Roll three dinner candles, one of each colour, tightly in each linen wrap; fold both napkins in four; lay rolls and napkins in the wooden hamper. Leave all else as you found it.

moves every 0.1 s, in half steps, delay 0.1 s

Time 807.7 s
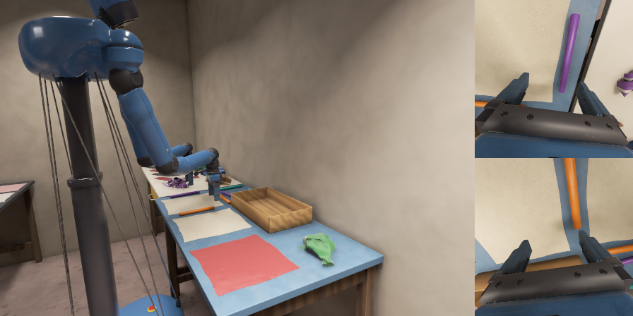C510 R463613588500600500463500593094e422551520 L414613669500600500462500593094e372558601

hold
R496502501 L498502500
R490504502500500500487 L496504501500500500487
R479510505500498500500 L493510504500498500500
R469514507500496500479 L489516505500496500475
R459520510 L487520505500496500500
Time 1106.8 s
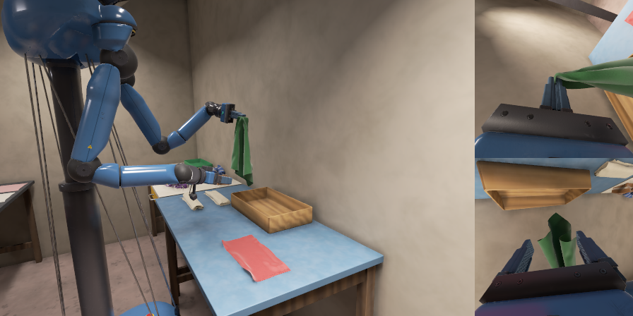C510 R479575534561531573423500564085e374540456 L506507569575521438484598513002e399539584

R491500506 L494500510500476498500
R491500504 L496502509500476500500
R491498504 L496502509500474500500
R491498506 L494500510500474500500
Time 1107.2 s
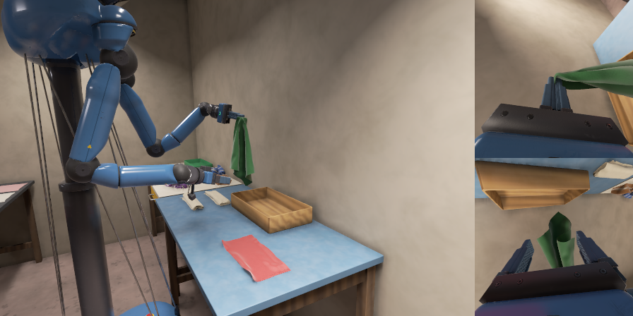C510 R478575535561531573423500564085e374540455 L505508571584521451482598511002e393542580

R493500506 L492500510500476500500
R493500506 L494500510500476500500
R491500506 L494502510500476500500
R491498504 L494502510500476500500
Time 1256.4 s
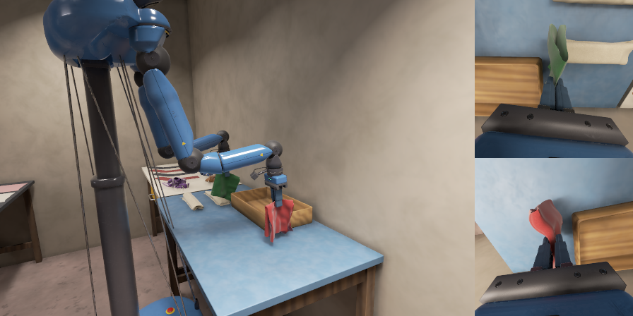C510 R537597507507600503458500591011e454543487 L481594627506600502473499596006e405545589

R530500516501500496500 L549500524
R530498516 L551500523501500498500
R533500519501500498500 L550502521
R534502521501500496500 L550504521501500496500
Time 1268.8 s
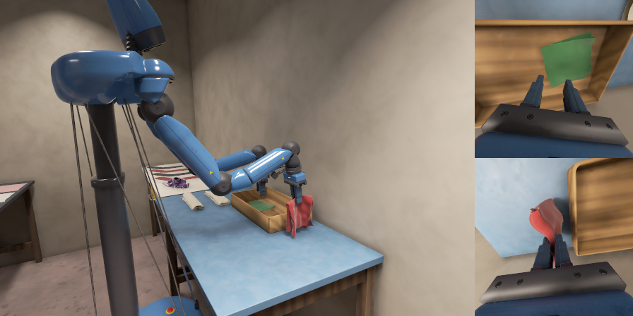C510 R560599520513599505458501591011e480569496 L525608585504596527476475594040e445566576

L492480500491504498500
L496488501
L498494500498502500500
hold
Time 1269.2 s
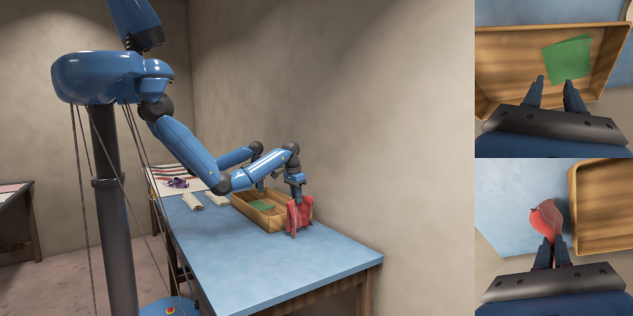C510 R560599520513599505458501591011e480569496 L523603585506598521478481596040e443568578

hold
R497500505 L495500503
R494502512498500500500 L490500509500504498503
R493502522498500499500 L483502514497510497500
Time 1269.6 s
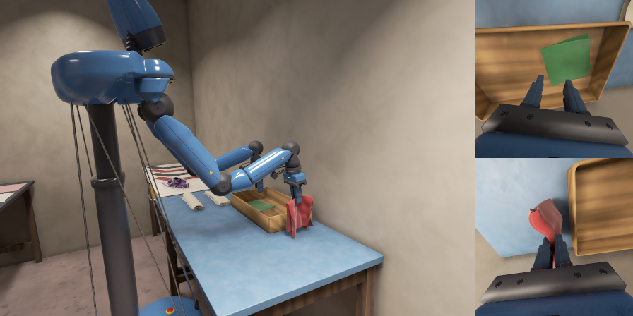C510 R559599521513599505458501591011e480569496 L523603585507598521479481596040e442568578

R489504533496500499500 L476502520497514497506
R487506540495502497500 L469504524497516497500
R486506544495502497500 L466504529497518497503
R484506547495500497500 L464502529497520495500
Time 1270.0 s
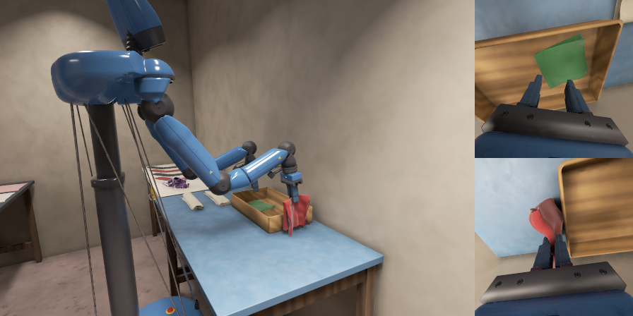C510 R557601528514599502458505591011e479569500 L517604590512598517490484598049e436573580

R486508544493500497500 L463502527497520495500
R485510541493500497500 L464504529497520497500
R486514538493500497500 L462504529500520498505
R489518533493500497500 L462504529501520498500
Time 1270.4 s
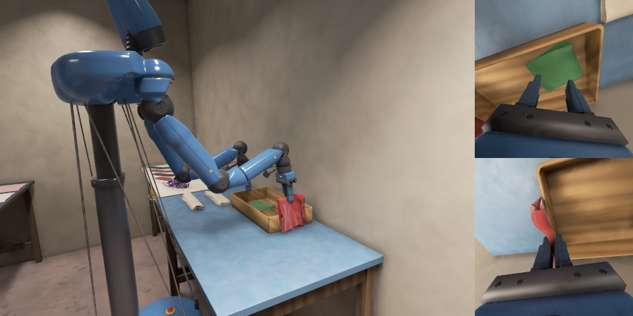C510 R554603538516599497458510590011e477569505 L509605597517598513505486599054e426578583

R490518529493500496500 L462502529502522500503
R490518527493502496500 L460502532502522500500
R489520525493502497500 L460504532502520500503
R490520527491500498500 L460504530502520500500
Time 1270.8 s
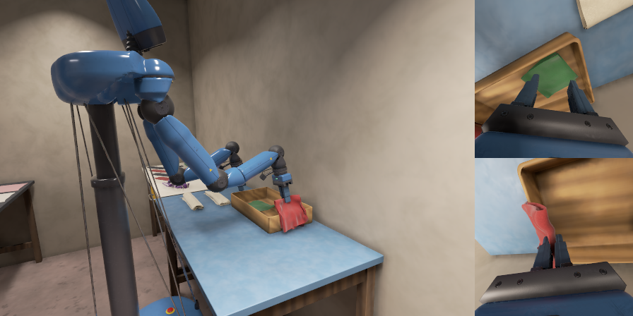C510 R552607544518598491460516590011e475569509 L500606603520597511521485597060e417581585

R490522527491500496500 L460502530502520500500
R491522525493500496500 L460504530504520499500
R489522523491500496500 L457506528504520501505
R489520523491500496500 L457506526504522501500
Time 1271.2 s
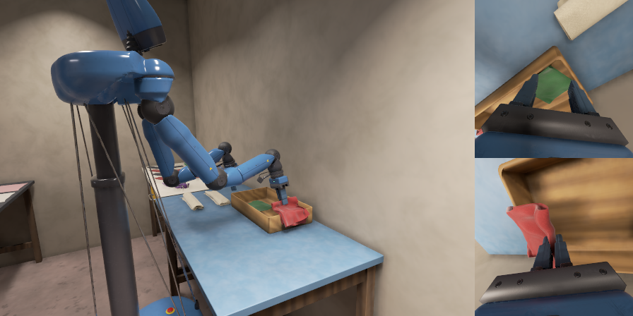C510 R550612550521597484460523589011e473568513 L491607610523597510536483592065e409583586

R489522523491500496500 L457504526506522501503
R491522525491502496500 L457506528506520501500
R491520525491502496500 L457506528506520501500
R489520525490500494500 L455506527507520503500
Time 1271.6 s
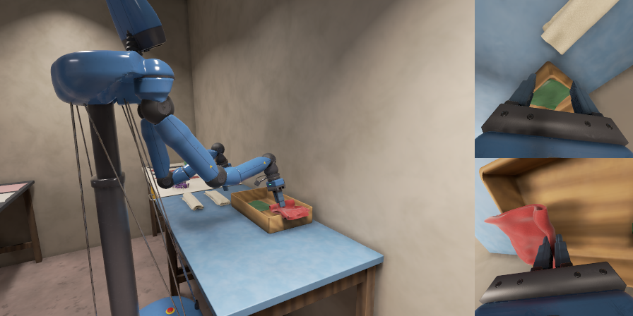C510 R548617555524594477462531587011e473566517 L482608616524597510550479584068e401585585

R487524526490500494500 L454506525505520503506
R488524527490500494500 L454506521504520501500
R488522527491500496500 L456506521506520501504
R486524530491500496500 L454506521507520503500
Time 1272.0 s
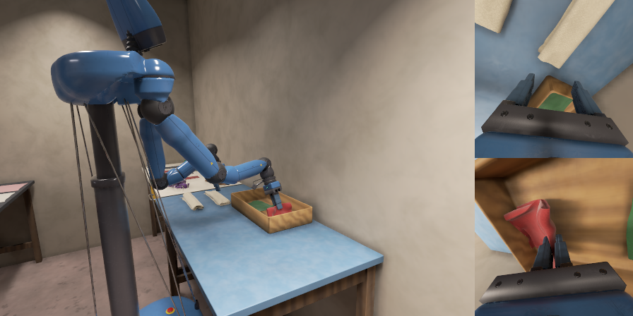C510 R545623561527591469463539584011e472564522 L472609621524596510563477574078e393586583

R489524531490500494500 L453506519505520503504
R490522527492500494500 L459508518505518503500
R489518523493500496500 L465506516505516503500
R493512516495500497500 L474504510502512501500
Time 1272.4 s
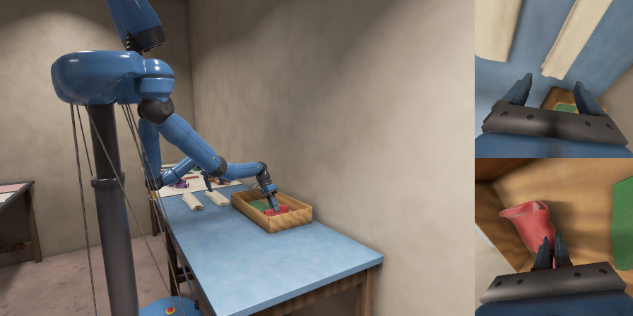C510 R543628567531588463465547581011e473558530 L462611626524597510573475563082e387586580

R496506511498500499500 L485502506502506501500
R499504504 L492500502
hold
L500500500500500500500
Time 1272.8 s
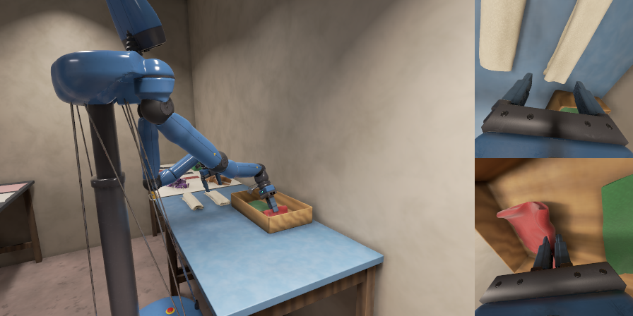C510 R542629569532586461466549580011e474554534 L459611627524597510576475560082e385586578

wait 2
R498500500
R497500503498502499500
R493500506
R492498510498500499500
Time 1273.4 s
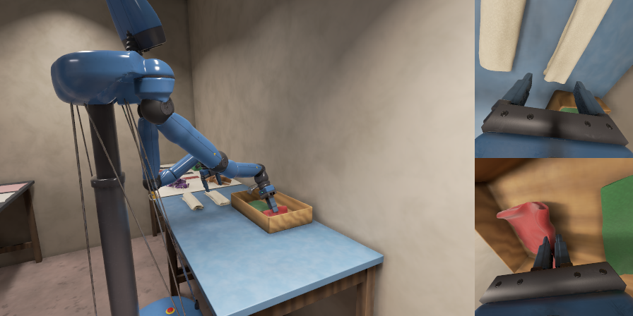C510 R541630570532586460466549580011e474553535 L459611627524597510576475559082e385586578

R488500511497500497500
R486500511497500497500
R488500509497500497500
R490498509
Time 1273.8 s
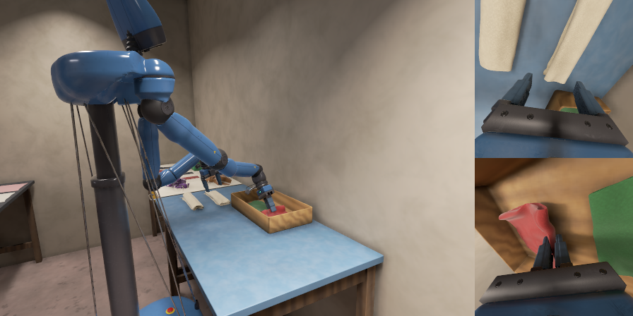C510 R539630572533585458468552579011e473551537 L459611627524597510576475559082e385586578

R494500508498500499500
R497500505
hold
R498500500
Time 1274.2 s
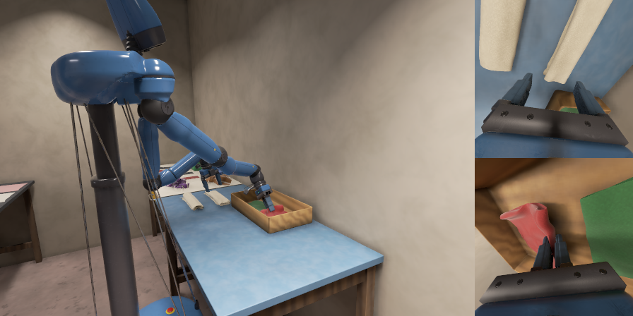C510 R538630573535583457468554578011e473549540 L459611627524597510576475559082e385586578

hold
hold
R500498500
R500496500500500500510
R498494500
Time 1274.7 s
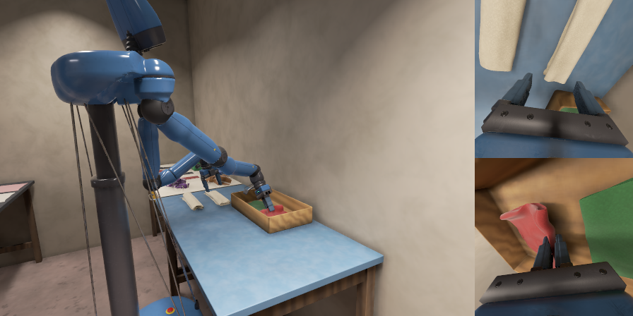C510 R537630573535583457468554578011e473549540 L459611627524597510576475559082e385586578

R496494501500500500509
R497494503
R498496500500498500503
R499496502
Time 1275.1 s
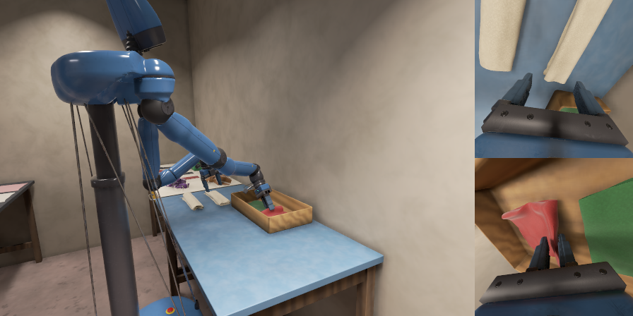C510 R537628574535583457468553578021e472550539 L459611627524597510576475559082e385586578

R498496500
hold
hold
hold
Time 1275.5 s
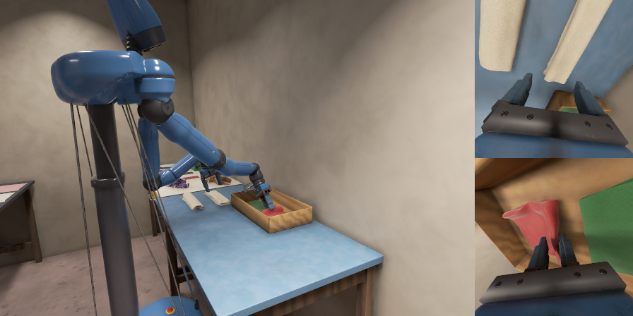C510 R537628574535583457468553578024e472552538 L459611627524597510576475559082e385586578

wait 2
R499498504
R496494507502500500500
R491488514504500501500
R488484519507500503500
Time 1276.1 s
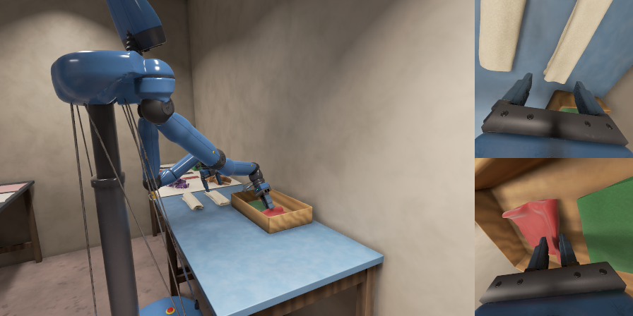C510 R536627575535584458468553579024e471552539 L459611627524597510576475559082e385586578

R487480524507500503500
R486478526507500503503
R485474524509500504500
R486472520512498506505
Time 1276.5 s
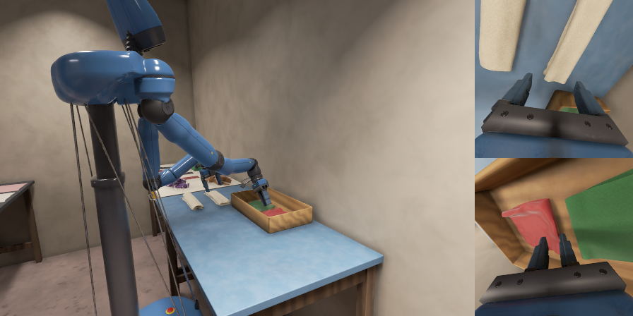C510 R533622581533587463466548581024e469553539 L459611627524597510576475560082e385586578

R488472511514498505500
R491470504516500507507
R493470496516500507500
R495472489514498505500
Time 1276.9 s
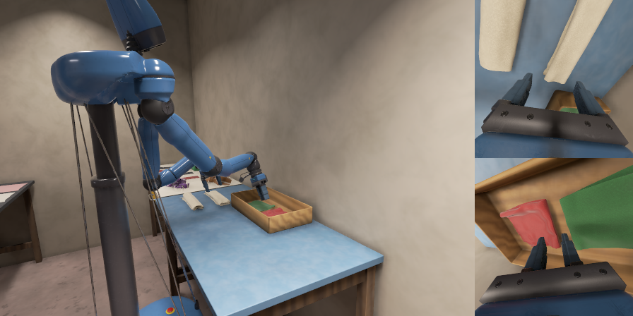C510 R531616583530592474464536586031e467558534 L459611627524597510576475559082e385586578

R498476482512498506500
R500476475512500506504
R502478473514500505500
R502478473514498505500
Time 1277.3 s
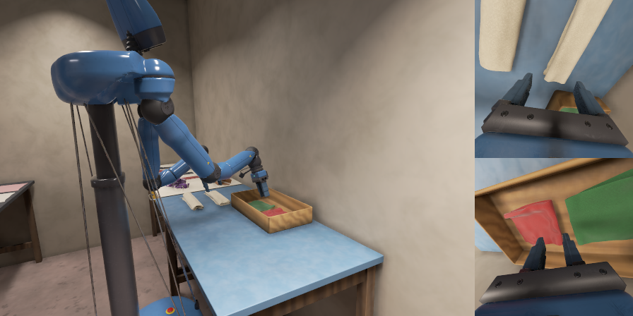C510 R530610579526595483462526589035e466564527 L459611627524597510576475560082e385586578

R503478470512498506500
R501480471512500506505
R502482475510500506500
R501484479509500504500
